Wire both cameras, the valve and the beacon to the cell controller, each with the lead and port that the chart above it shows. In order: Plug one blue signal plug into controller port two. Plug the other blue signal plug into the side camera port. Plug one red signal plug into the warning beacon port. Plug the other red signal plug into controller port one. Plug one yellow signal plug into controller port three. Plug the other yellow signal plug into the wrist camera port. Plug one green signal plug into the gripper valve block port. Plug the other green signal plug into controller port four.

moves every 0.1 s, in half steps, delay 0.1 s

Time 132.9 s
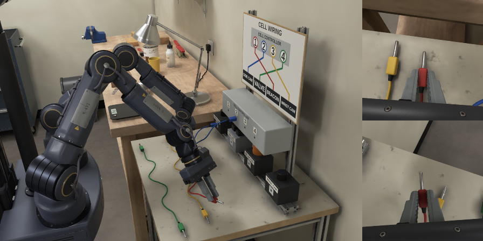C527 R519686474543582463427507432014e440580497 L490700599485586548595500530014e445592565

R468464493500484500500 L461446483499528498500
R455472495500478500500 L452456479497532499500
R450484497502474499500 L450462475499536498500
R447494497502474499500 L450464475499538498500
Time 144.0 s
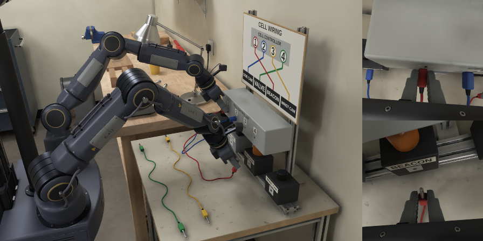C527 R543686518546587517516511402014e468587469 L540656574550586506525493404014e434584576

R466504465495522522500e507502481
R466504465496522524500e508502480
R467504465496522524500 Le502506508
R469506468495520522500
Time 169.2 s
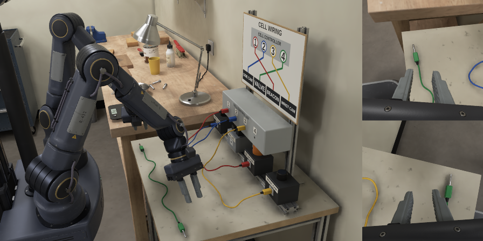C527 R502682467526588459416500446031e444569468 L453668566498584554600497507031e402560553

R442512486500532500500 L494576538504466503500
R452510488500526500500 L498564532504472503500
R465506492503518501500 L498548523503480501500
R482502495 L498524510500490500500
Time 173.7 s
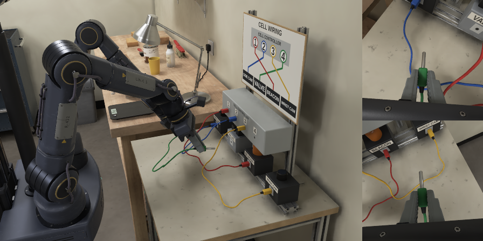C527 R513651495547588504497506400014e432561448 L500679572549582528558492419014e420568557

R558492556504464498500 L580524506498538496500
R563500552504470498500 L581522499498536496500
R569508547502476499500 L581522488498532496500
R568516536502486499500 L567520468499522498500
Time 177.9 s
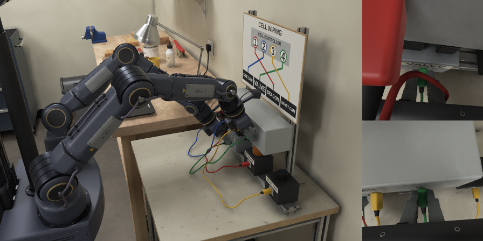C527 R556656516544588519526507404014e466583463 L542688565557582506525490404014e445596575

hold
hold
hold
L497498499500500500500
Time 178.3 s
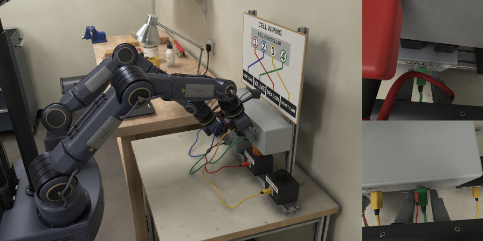C527 R555656515544588519526507404031e465583463 L542688565558582506524490404031e445595575

hold
L498500501
hold
hold
hold
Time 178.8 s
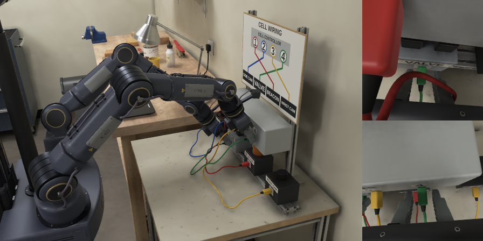C527 R555656515544588519526507404031e465583463 L542688565558582506524489404031e444595575

R484488494 L478486495e487486504
R468474489500500500503 L455470490500500500503e470464503
R448460480 L435450489
R440458476499498498507 L427440491501502502508
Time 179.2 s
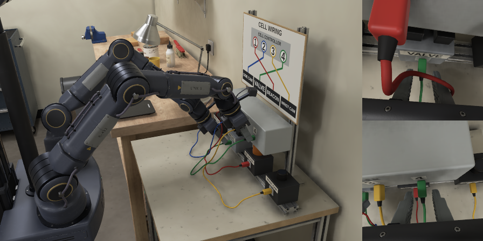C527 R551653514544588519526507404031e463580461 L536684564558581506524489404031e441591575

R434460469499496498500 L423432493502504504500
R431462467499496498512 L427430495502504504507
R431464462499496498500 L426428498503504505500
R433468461501494497506 L428428497503506505506
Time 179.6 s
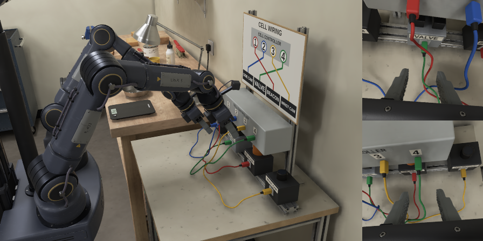C527 R536644507546587520529507404045e451570453 L520669563557582505522491403046e426578577

R432468460501494497500 L430428498503506505500
R430466460499494498506 L428426499502506504506
R431468462499494498500 L428426497502504504500
R437472466499494498503 L432430497503504505500
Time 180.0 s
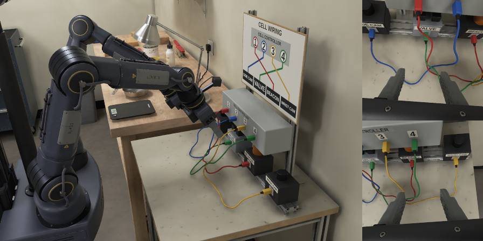C527 R522637499547586522533506406057e437564441 L505654563555584505518493402058e408569580

R451478472499496498500 L445444497503504505500
R466484481 L460460499
R482492491 L478480500499502503500
R494496496 L493492499498502501503
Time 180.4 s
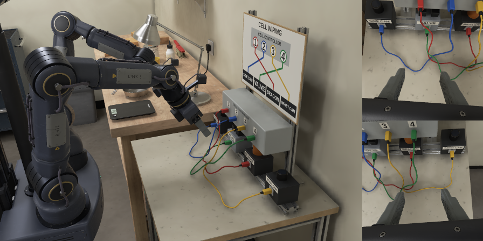C527 R513633494547585523535505407060e427562433 L494643562553585505517495402058e394565579

hold
hold
hold
hold
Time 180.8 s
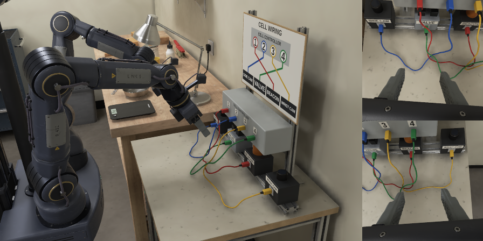C527 R513633494547585523535505407060e427562433 L494643562552585504516495401059e393564579

hold
hold
hold
hold
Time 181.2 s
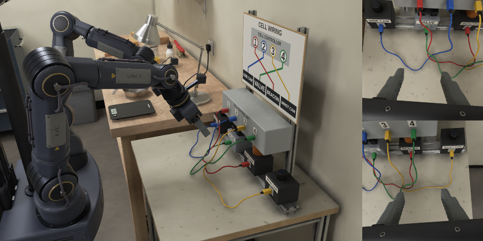C527 R513633494547585523535505407060e427562433 L494643562552585504516495401061e393564579

hold
hold
hold
hold
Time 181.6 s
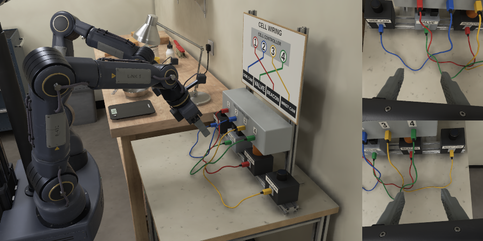C527 R513633494547585523535505407060e427562433 L494643562552585504516495401061e393564579

done
